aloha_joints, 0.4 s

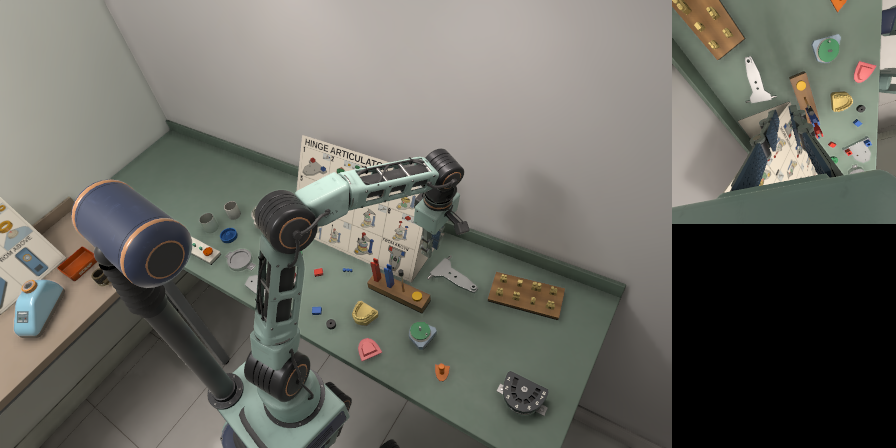R joints -13 20 -27 91 17 74 68, 508 -22 210, -2 14 -99, -100 -9 0, 21. Torso joints 285. Base. Camera -72 -551 1191, 36 58 -73, 72 -67 -18
[-0.233, 0.346, -0.463, 1.591, 0.302, 1.299, 1.184, 0.15, 0.285, 0.000, 0.000, 0.000]

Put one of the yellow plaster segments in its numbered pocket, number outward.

[-0.251, 0.484, -0.511, 1.506, 0.082, 1.144, 1.147, 0.15, 0.285, 0.000, 0.000, 0.000]
